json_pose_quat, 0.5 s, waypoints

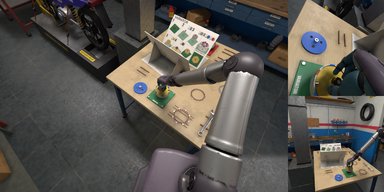R 578 260 113, 0 0 -100, 65 76 0, 11, tips 15 28 124, 16 66 125, 6 43 73, -10 40 66, -21 39 60. Base. Camera 8 179 911, 50 18 -85, 34 -94 0
{"arm": {"position": [0.578, 0.260, 0.113], "rotation": [0.001, -0.345, -0.939, 0.001], "gripper": 0.011, "thumb": [0.015, 0.028, 0.124], "index": [0.016, 0.066, 0.125], "middle": [0.006, 0.043, 0.073], "ring": [-0.010, 0.040, 0.066], "little": [-0.021, 0.039, 0.060]}, "base": [0.000, 0.000, 0.000]}

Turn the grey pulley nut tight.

{"arm": {"position": [0.603, 0.249, 0.111], "rotation": [0.002, -0.345, -0.939, 0.001], "index": [0.015, 0.065, 0.125], "middle": [0.006, 0.043, 0.074]}}
